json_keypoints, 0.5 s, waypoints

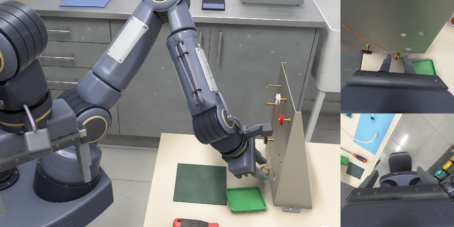R 376 33 318, 0 0 -100, 0 -100 0, 110. L 326 546 51, 15 63 -76, 73 -59 -34, 33. Camera 792 -32 717, -68 45 -58, 55 84 0
{"right": {"points": [376.6, 32.6, 437.6, 376.4, 97.5, 317.5, 376.2, -32.5, 317.6]}, "left": {"points": [307.9, 470.4, 142.2, 345.9, 530.0, 41.6, 307.0, 561.7, 59.9]}}

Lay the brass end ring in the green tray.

{"right": {"points": [376.4, 33.0, 437.6, 376.3, 97.9, 317.5, 376.2, -32.1, 317.6]}, "left": {"points": [309.8, 475.8, 137.9, 347.8, 535.4, 37.3, 308.9, 567.2, 55.7]}}
